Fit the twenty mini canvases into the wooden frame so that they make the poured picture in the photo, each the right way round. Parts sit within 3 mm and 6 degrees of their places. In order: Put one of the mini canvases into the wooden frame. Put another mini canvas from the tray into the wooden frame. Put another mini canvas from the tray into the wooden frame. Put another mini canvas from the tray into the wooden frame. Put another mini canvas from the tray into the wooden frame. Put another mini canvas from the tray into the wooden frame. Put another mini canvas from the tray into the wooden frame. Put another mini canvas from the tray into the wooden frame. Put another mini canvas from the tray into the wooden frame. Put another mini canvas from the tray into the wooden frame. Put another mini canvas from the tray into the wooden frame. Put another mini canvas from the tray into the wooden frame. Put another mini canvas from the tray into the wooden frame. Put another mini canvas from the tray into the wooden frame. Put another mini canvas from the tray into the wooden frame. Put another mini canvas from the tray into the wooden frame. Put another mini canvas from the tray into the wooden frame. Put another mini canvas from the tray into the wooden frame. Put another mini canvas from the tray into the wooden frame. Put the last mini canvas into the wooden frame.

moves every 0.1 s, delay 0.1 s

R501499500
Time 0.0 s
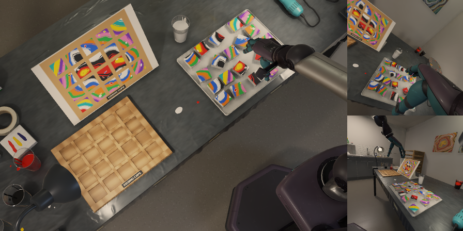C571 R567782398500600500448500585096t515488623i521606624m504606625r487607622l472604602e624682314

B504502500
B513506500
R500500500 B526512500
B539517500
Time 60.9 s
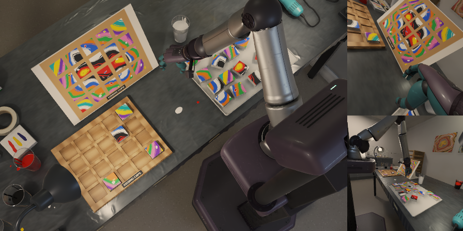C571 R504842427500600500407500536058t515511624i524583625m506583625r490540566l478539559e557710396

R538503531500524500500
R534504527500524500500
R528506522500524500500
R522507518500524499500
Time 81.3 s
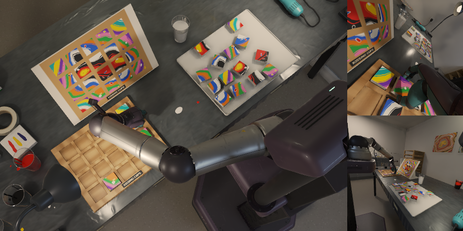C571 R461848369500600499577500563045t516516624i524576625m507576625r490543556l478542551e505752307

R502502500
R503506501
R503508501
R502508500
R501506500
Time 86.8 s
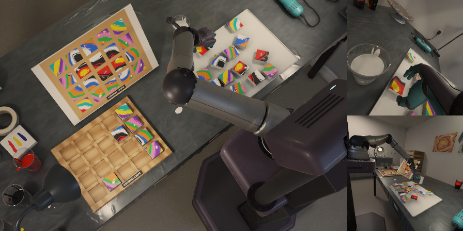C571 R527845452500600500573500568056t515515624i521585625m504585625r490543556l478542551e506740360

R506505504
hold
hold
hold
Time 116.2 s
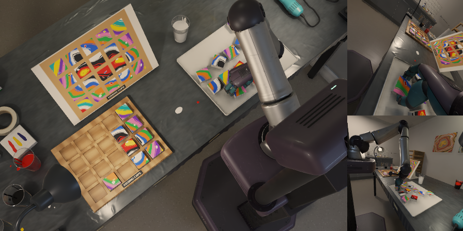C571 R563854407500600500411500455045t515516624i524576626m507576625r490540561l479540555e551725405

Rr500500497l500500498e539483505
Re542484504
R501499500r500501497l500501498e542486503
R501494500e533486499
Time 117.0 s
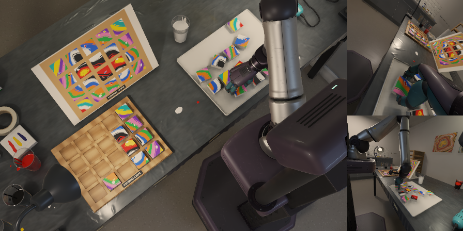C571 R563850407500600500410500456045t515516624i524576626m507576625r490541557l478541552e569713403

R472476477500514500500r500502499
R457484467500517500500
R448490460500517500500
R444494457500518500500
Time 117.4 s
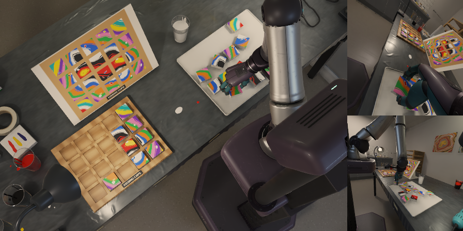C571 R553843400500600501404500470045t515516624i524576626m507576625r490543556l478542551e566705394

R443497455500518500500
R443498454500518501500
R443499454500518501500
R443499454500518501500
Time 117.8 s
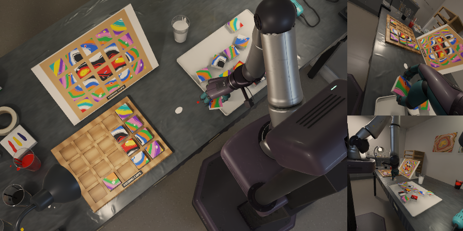C571 R531842383500600500400500493045t515516624i524576626m507576625r490543556l478542551e558702388

R443500454500518500500
R443500454500518500500e443501451
R443499455500518500500e445500441
R443499455500518500500e452500435
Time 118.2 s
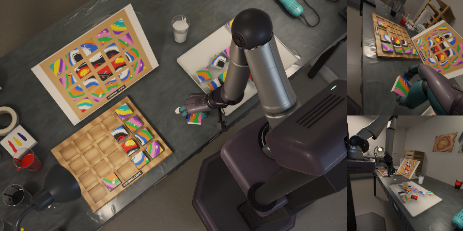C571 R515842369501600500401501511045t515516624i524576626m507576625r490543556l478542551e541703373

R443499455500519501500
R443499455501519501500
R443499455501519501500
R443499454500518500500
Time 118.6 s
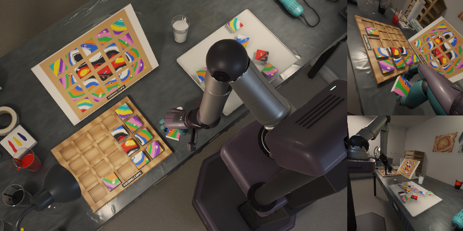C571 R493842353501600500406500534045t515516624i524576626m507576625r490543556l478542551e529703350

R443499454500518500500
R446500456500518500500
R450500459500517501500
R454501462500517501500e496519438
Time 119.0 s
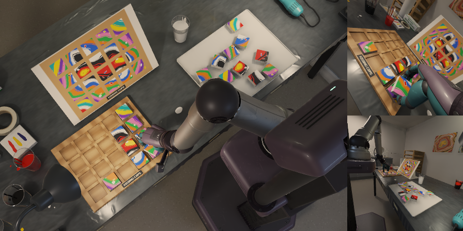C571 R477842340501600500414501551045t515516624i524576626m507576625r490543556l478542551e526706324

R457502465500517501500
R462504469500517501500
R468505474500518500500
R476507480500517500500
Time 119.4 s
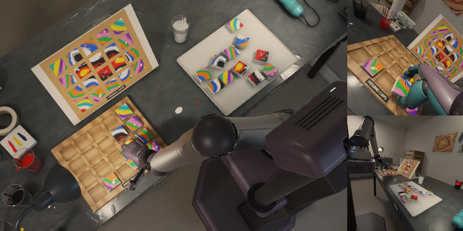C571 R461843327500600500427500568045t515516624i524576626m507576625r490543556l478542551e523713314

R483509486499514500500
R490510491499510500500
R496509496
R499508498
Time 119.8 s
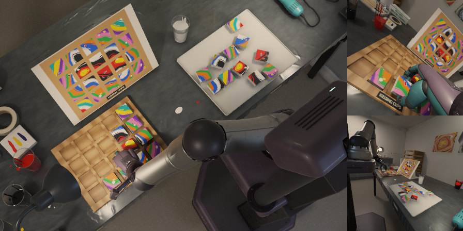C571 R456847323500600500436501577045t515516624i524576626m507576625r490543556l478542551e518718314

R501506500
R501504500
hold
hold
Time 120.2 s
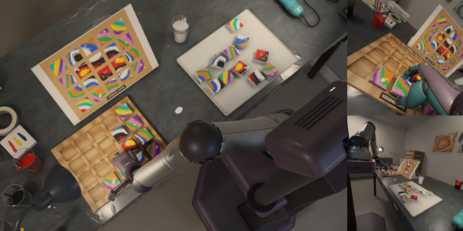C571 R456849323500600500437501577045t515516624i524576626m507576625r490543556l478542551e518719314

hold
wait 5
R502502500e499503495
R502506500500499500500
R502508500
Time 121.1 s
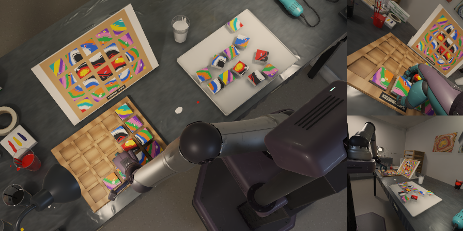C571 R457850323500600500436501577045t515516624i524576626m507576625r490543556l478542551e517720313

R502508500
R501506501
R501505500
hold
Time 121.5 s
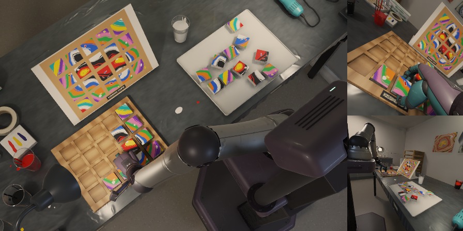C571 R457852323500600500436501577045t515516624i524576626m507576625r490543556l478542551e517722312

hold
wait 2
Rt500508499i500496499m499496499
R501500501t499500500i500499500m500499500
Rt500498500i500502500m500502500
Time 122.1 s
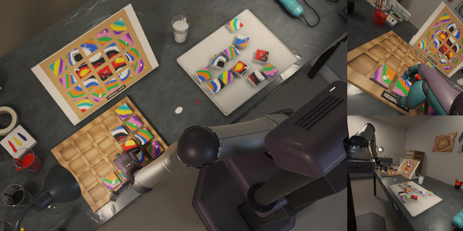C571 R457852323500600500436501577046t515515624i524576625m506576625r490543556l478542551e516722312

Rt500496500i500505500m501504500
Rt500495500i500507500m500507500r500499502l500499501
Rr500497503l500498505
Rt500498500i500503500r500499505l500499504
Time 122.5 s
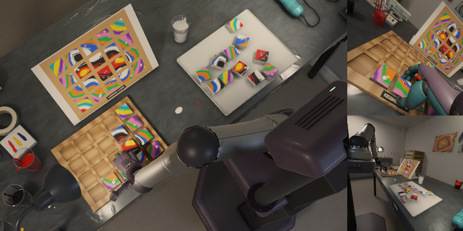C571 R457853323500600500436501577056t515511625i524582626m507581625r490542557l478541551e516722312

Rm500501500r500499503l501498504
Rt500501500r500501505l501499505
Rr500499505
R501496500r500499505
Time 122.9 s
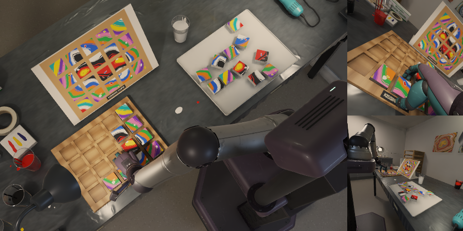C571 R457853323500600500436501577059t515510624i524583626m507583625r490541562l479539557e516722312

R501489500
R503481501500499500500
R506474504500498500500
R513474513500497500500
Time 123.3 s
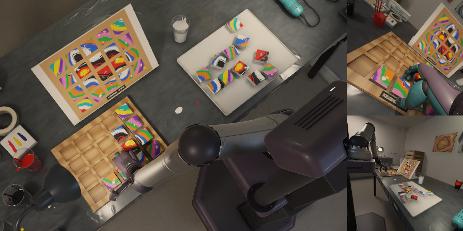C571 R457848324500600500435501576058t515510625i524584626m507583625r490540566l479539559e518718313

R524479526500495500500e518476505
R534487539500494500500
R543492548500494500500
R548496552500494500500
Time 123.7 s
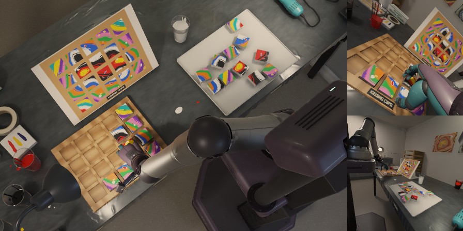C571 R466842335500600500431500572058t515510625i524584626m507583625r490540566l479539559e525710315

R551498554500494500500e508485524
R553499555500494499500e503485547
R552500555500494499500e502486565
R551499554500494500500e505488571
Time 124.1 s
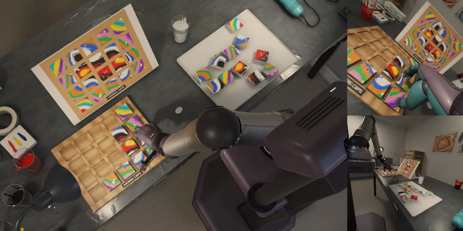C571 R480842351501600500427500568058t515510625i524584626m507583625r490540566l479539559e526705327

R551500553500493500500e509492572
R551499552500493501500
R552499552500493500500
R553499551499493500500
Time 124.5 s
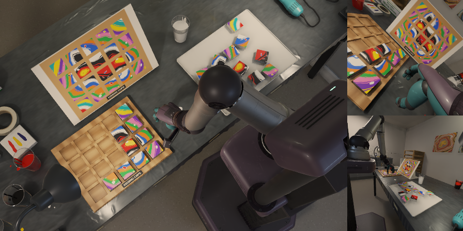C571 R497842369501600501422500563058t515510625i524584626m507583625r490540566l479539559e530703351

R554500550499493500500
R555500549499493500500
R556500548500493500500
R557499548500494500500
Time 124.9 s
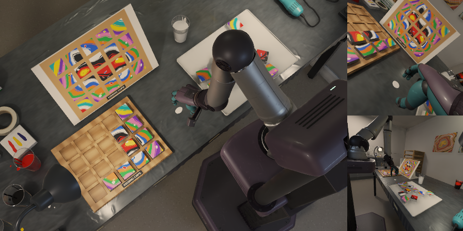C571 R516842389501600500417501555058t515510625i524584626m507583625r490540566l479539559e541702373

R558499547500494500500e549501546
R558500547500494500500e552501541
R559500546500493500500e553502535
R560500545500493500500e554503529
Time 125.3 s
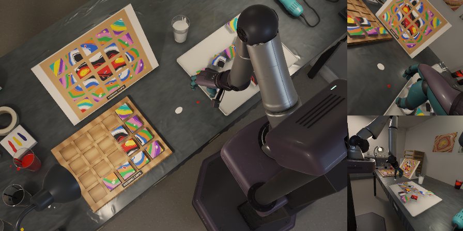C571 R532842403501600500414500550058t515510625i524584626m507583625r490540566l479539559e558702388

R561500544500493500500e550504524
R561500543500494500500e545506520
R562500542500494500500e538508518
R562500542500493500500
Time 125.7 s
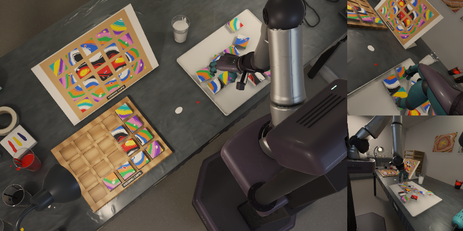C571 R554842420500600500410500543058t515510625i524584626m507583625r490540566l479539559e573704395

R562500541500493500500
R559501539500493500500
R555502536500494500500
R549504532500494499500
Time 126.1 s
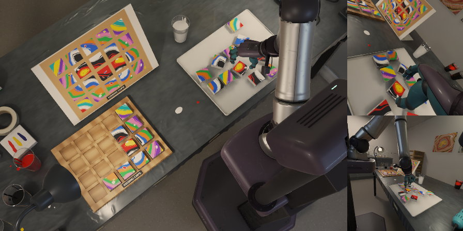C571 R571842433500600500407500537058t515510625i524584626m507583625r490540566l479539559e582709402

R543505528500494499500
R535506523500493499500
R528507518500493500500
R520507513500494500500
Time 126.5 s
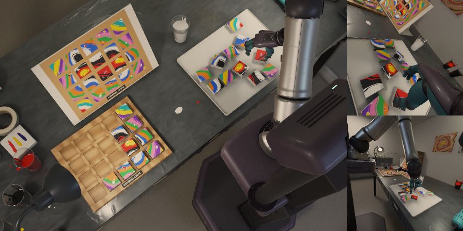C571 R586844443500600500404500529058t515510625i524584626m507583625r490540566l479539559e586715407

R513507508500496500500
R506506504500497500500
hold
R501501500
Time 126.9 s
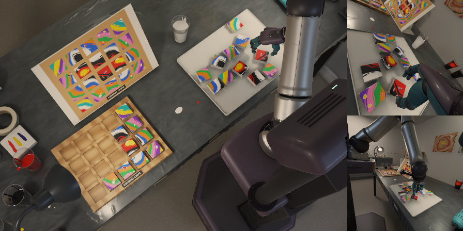C571 R590846446500600500403500525058t515510625i524584626m507583625r490540566l479539559e588719410

hold
hold
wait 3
R499499498
hold
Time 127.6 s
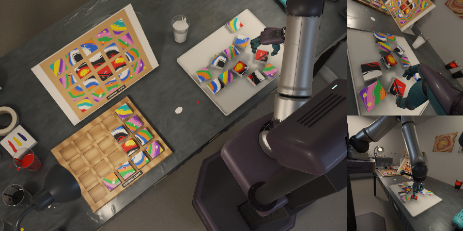C571 R590846446500600500403500524058t515510625i524584626m507583625r490540566l479539559e588719410

hold
hold
hold
R500506499
R500512499
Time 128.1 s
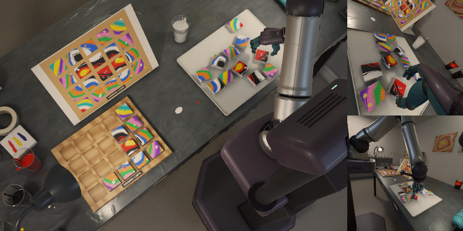C571 R589847445500600500403500524058t515510625i524584626m507583625r490540566l479539559e588719410

R500516499
R500515499
R500513499
R500510499
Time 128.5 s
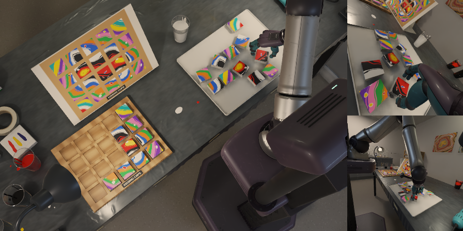C571 R589852445500600500403500524058t515510625i524584626m507583625r490540566l479539559e589723412

R500507499
R500505499
hold
hold
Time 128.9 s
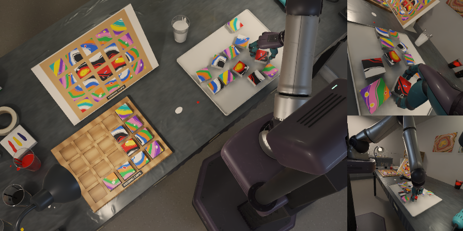C571 R589854445500600500403500524058t515510625i524584626m507583625r490540566l479539559e589725413

hold
Rt500505500i500495500m500495500
hold
Ri500495500m500495500
Rt500504500i500495500m500495500
